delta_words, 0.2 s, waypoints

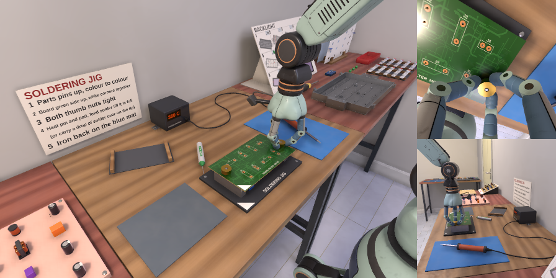R 195 388 562, 0 100 0, 75 0 66, 19, tips 0 -17 147, 17 3 146, -10 15 146. Base. Camera 1269, -1 56 83, 100 2 0

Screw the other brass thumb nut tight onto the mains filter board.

R right 1 down 1 cw 18 close 16t501514493i478504491m508475489 B500500500
